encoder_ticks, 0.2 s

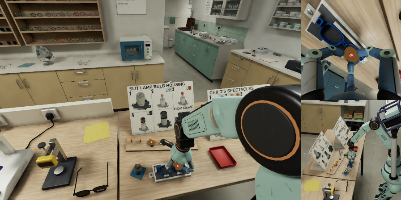R joints -14 24 112 -2 37 75, 430 115 36, 1 1 -100, 51 -86 0, 35, tips 0 -26 133, 22 12 133, -22 12 133. Torso joints 289. Base. Camera 60 217 659, 83 6 -56, 8 -100 0
1885,2318,3324,2024,2466,2902,35,0,-26,133,22,12,133,-22,12,133,289,0,0,2048

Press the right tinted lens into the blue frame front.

1885,2318,3324,2024,2465,2905,20,0,-22,131,15,9,130,-15,9,129,289,0,0,2048
